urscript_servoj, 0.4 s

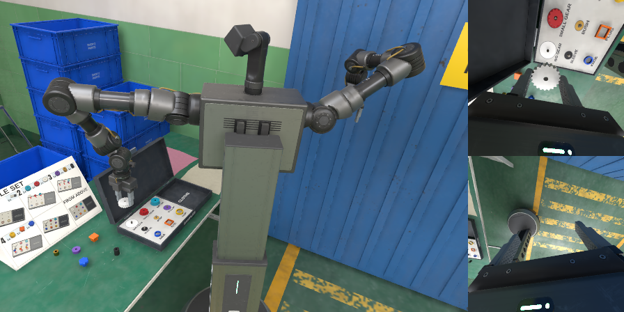R joints -11 126 12 120 -69 29 133, 374 -492 1300, 0 0 -100, -1 -100 0, 110. L joints 45 105 -122 136 -17 -34 -115, 70 491 984, 0 0 -100, -45 -89 0, 54. Torso joints 933. Base. Camera -997 122 1845, 87 -6 -50, -3 -100 8
servoj([-0.2004, 2.1923, 0.2075, 2.0934, -1.2073, 0.5046, 2.3246]) # right
rq_move(0) # right
servoj([0.7911, 1.8359, -2.1292, 2.3720, -0.2969, -0.5927, -2.0119]) # left
rq_move(131) # left
set_torso([0.933])
set_base([0.000, 0.000, 0.0000])

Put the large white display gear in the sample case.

servoj([-0.1969, 2.1900, 0.2048, 2.0943, -1.2089, 0.5033, 2.3226]) # right
servoj([0.7483, 1.5502, -2.2520, 2.1880, -0.0811, -0.6349, -1.9759]) # left
rq_move(154) # left
